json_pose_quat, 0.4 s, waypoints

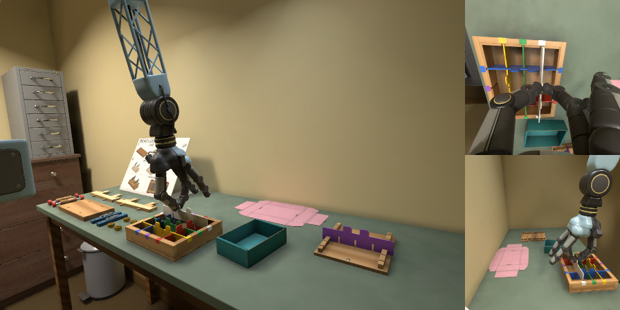R 557 18 891, 12 -2 -99, 99 -7 12, 0, tips 0 -12 175, 30 104 173, 0 8 177, -30 99 175. Base. Camera 47 -538 1122, 82 56 -13, 55 -83 -5
{"arm": {"position": [0.557, 0.018, 0.891], "rotation": [0.047, 0.731, 0.680, 0.037], "gripper": 0.000, "thumb": [0.000, -0.012, 0.175], "index": [0.030, 0.104, 0.173], "middle": [0.000, 0.008, 0.177], "ring": [-0.030, 0.099, 0.175]}, "base": [0.000, 0.000, 0.000]}

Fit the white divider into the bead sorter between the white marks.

{"arm": {"position": [0.559, 0.019, 0.883], "rotation": [0.050, 0.731, 0.680, 0.035], "thumb": [0.000, 0.001, 0.169], "index": [0.030, 0.109, 0.169], "middle": [0.000, -0.011, 0.168], "ring": [-0.030, 0.098, 0.175]}, "base": [0.001, 0.000, 0.000]}
